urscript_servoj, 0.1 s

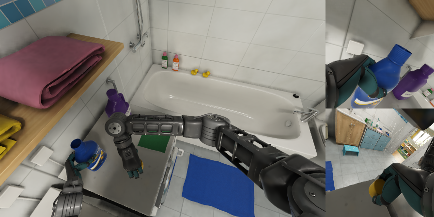R joints 50 23 -61 86 88 -107 -103, 422 -78 221, 0 -1 -100, -95 32 -1, 44, tips 15 18 125, 21 77 125, 4 76 125, -12 71 122. L joints 14 22 -34 93 1 -27 100, 618 69 202, 42 -77 -48, -88 -48 1, 58, tips 14 -15 124, 21 -88 126, 3 -88 125, -13 -88 122. Torso joints 566. Base. Camera 216 -48 871, 45 -39 -81, -65 -76 0
servoj([0.8685, 0.4097, -1.0713, 1.4953, 1.5437, -1.8644, -1.8037]) # right
rq_move(139) # right
set_thumb([0.015, 0.018, 0.125]) # right
set_index([0.021, 0.077, 0.125]) # right
set_middle([0.004, 0.076, 0.125]) # right
set_ring([-0.012, 0.071, 0.122]) # right
servoj([0.2424, 0.3866, -0.6016, 1.6217, 0.0105, -0.4791, 1.7408]) # left
rq_move(100) # left
set_thumb([0.014, -0.015, 0.124]) # left
set_index([0.021, -0.088, 0.126]) # left
set_middle([0.003, -0.088, 0.125]) # left
set_ring([-0.013, -0.088, 0.122]) # left
set_torso([0.566])
set_base([0.000, 0.000, 0.0000])

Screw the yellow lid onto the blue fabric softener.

servoj([1.0511, 0.4212, -1.2026, 1.5156, 1.7097, -1.9079, -1.8635]) # right
rq_move(179) # right
set_thumb([0.016, 0.028, 0.123]) # right
set_index([0.021, 0.069, 0.124]) # right
set_middle([0.004, 0.074, 0.124]) # right
servoj([0.2317, 0.4433, -0.6856, 1.7218, 0.0561, -0.4784, 1.7296]) # left
rq_move(141) # left
set_thumb([0.020, -0.046, 0.116]) # left
set_index([0.021, -0.073, 0.125]) # left
set_middle([0.004, -0.077, 0.124]) # left
set_ring([-0.012, -0.083, 0.121]) # left
